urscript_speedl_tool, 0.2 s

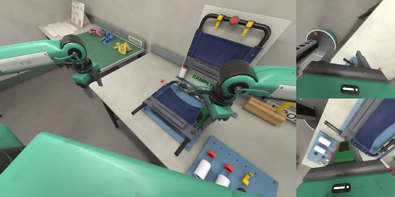R 229 401 228, 1 100 0, -3 0 100, 42. L -257 401 383, 0 100 0, 27 0 96, 72. Base. Head 15 51. Camera 1451, 0 78 63, 100 0 0

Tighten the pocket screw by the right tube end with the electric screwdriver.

speedl(in_tool([0.024, 0.031, -0.081, 0.00, 0.01, -0.06]), a=5) # right
rq_move(181) # right
speedl(in_tool([-0.003, 0.003, 0.001, 0.00, 0.00, 0.00]), a=5) # left
rq_move(88) # left
set_base([0.000, 0.000, 0.00])
set_head([0.00, 0.00])
